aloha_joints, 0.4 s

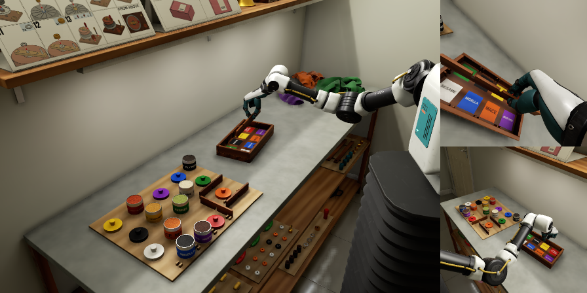R joints 29 46 76 35 -71 10, 529 -583 127, 0 0 -100, 93 -36 0, 1, tips 15 38 124, 24 54 125, 6 55 125, -10 43 56, -22 42 51. Torso joints 350. Base. Camera 499 859 792, 10 -86 -50, -99 -11 -1
[0.513, 0.806, 1.322, 0.613, -1.231, 0.182, 0.02, 0.015, 0.038, 0.124, 0.024, 0.054, 0.125, 0.006, 0.055, 0.125, -0.010, 0.043, 0.056, -0.022, 0.042, 0.051, 0.350, 0.000, 0.000, 0.000]

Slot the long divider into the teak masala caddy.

[0.488, 0.790, 1.312, 0.591, -1.165, 0.196, 0.00, 0.017, 0.050, 0.120, 0.022, 0.047, 0.123, 0.006, 0.050, 0.122, -0.010, 0.043, 0.056, -0.022, 0.042, 0.051, 0.350, 0.000, 0.000, 0.000]
